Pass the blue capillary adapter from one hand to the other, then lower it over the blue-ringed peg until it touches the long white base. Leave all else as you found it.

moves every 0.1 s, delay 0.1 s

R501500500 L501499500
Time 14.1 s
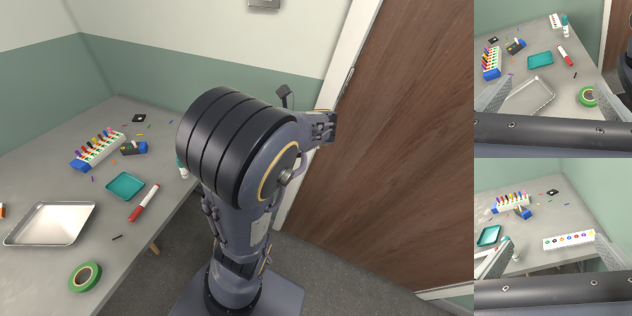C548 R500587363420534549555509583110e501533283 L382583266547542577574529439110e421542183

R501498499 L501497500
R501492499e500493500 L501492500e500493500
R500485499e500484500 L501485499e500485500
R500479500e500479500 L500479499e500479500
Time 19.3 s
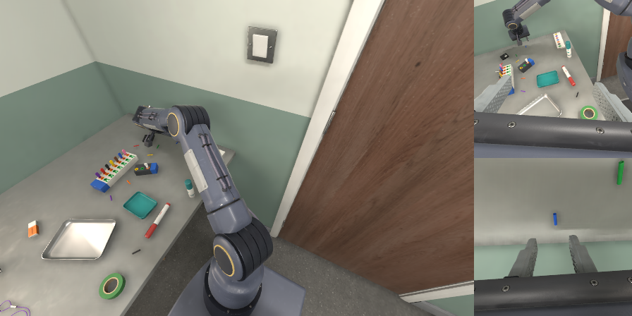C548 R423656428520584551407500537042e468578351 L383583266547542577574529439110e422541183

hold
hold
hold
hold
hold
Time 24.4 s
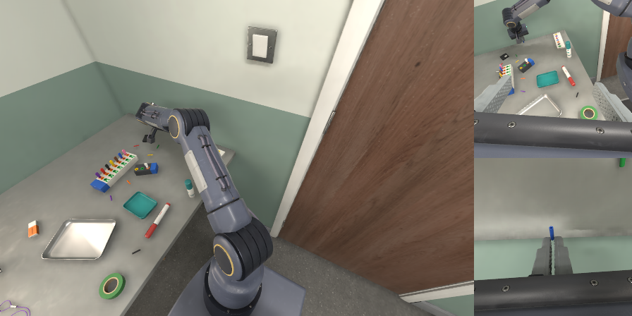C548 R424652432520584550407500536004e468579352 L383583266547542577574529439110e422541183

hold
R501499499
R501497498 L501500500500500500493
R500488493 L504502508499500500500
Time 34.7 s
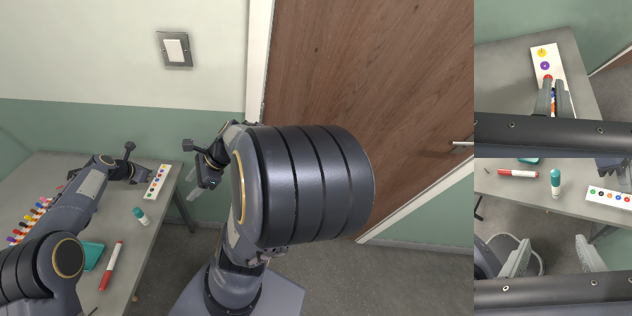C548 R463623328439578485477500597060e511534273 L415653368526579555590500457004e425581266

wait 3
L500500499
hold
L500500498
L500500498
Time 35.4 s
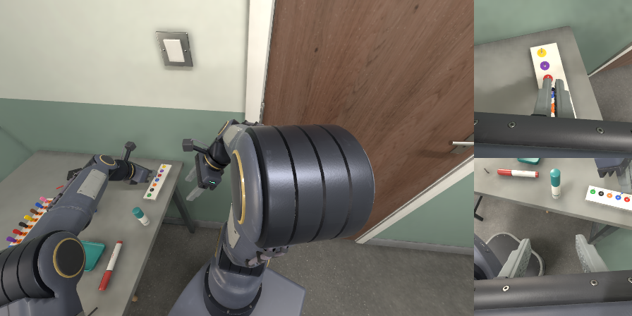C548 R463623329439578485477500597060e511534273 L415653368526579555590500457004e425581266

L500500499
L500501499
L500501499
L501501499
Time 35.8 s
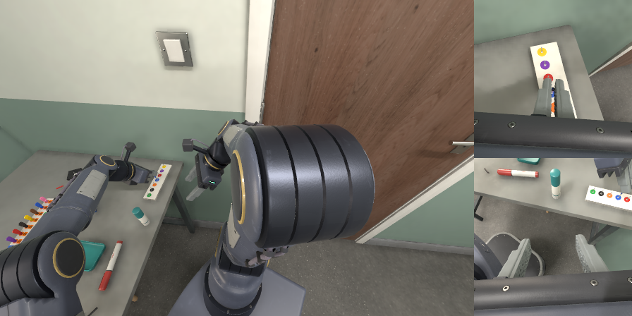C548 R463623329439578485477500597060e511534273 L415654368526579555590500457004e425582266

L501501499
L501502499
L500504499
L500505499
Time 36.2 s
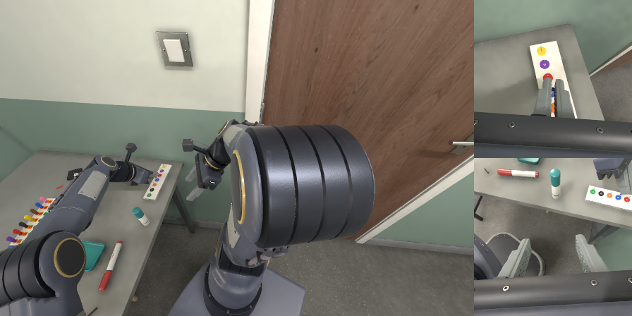C548 R463623329439578485477500597060e511534273 L415655368526579555590500457004e425582266

L500504499
L500503498
L500503498
L500503499
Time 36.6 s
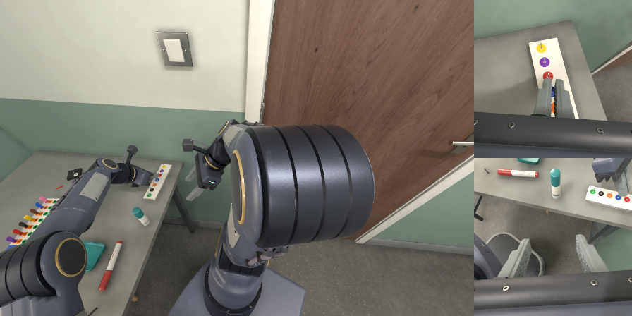C548 R463623329439578485477500597060e512534273 L415657368526579556590500457004e424583266

L500502499
L500501499
L500501499
L500501499
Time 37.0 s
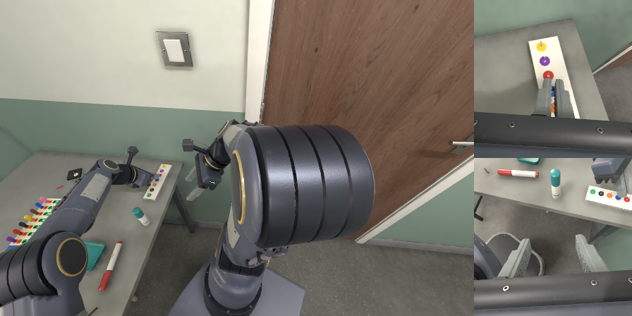C548 R463623329439578485477500597060e511534273 L415658368526579556590500457004e424584267

L500502499
L500503499
hold
L500499499
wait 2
L501499499
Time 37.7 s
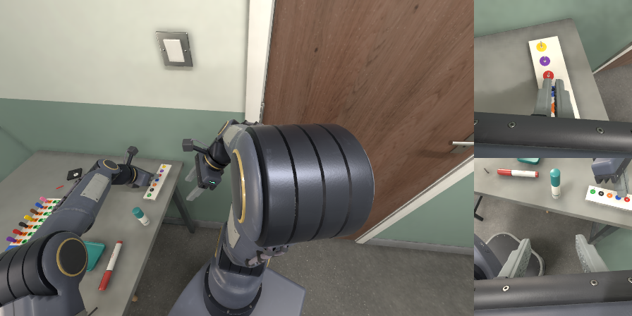C548 R463623329439578485477500597060e511534273 L415658368526579555590500457004e424584267

hold
hold
L500499499500500500511
hold
L501499499
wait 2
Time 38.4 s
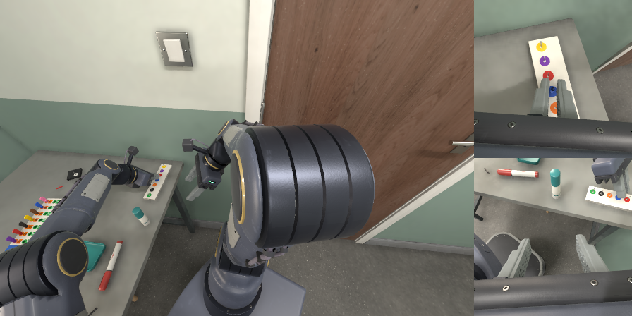C548 R463623329439578485477500597060e511534273 L415659368526579555590500457015e424584267

L500499499
hold
L500497498
L500493497
L498485494
L496477491500500500528
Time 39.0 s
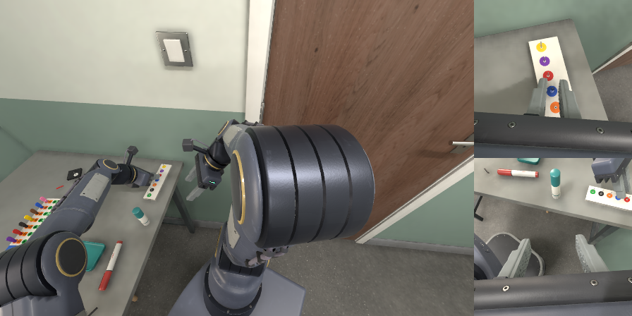C548 R463623328439578485477500597060e512534273 L415657367526579555590500457015e424581265

L493472483
L489468475500500500540
L487469471500500500540
L488476473500501500534
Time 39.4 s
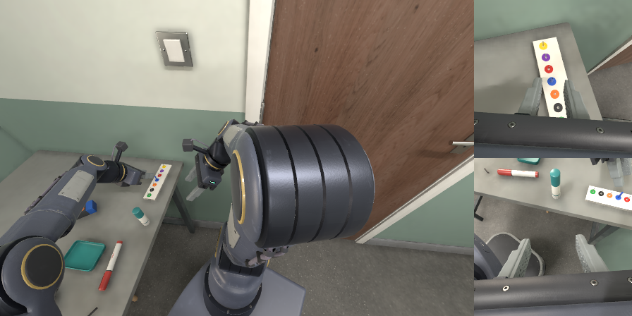C548 R463623329439578485477500597060e512534273 L411644359526579556591500457043e422570257

L491483479
L494487485
L497492491
hold
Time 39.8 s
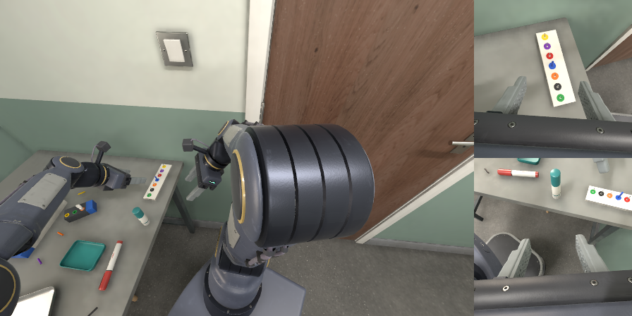C548 R463623329439578485477500597060e512534273 L407637352527579555590500457070e421564251

hold
L500499499
hold
hold
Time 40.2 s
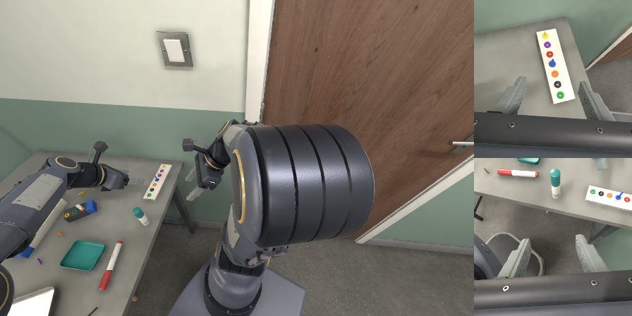C548 R463623329439578485477500597060e512534273 L407637351527579555590500457070e421564251

hold
hold
hold
hold
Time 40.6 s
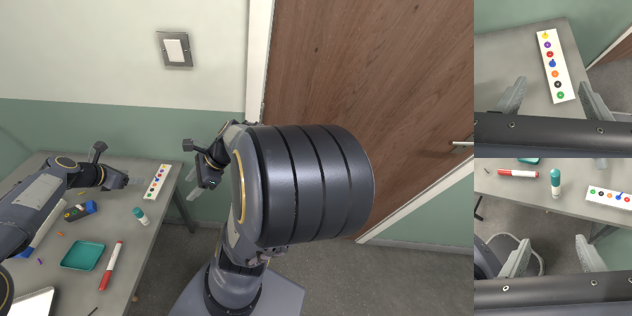C548 R463623329439578485477500597060e512534273 L407637351527579555590500457070e421564251

done
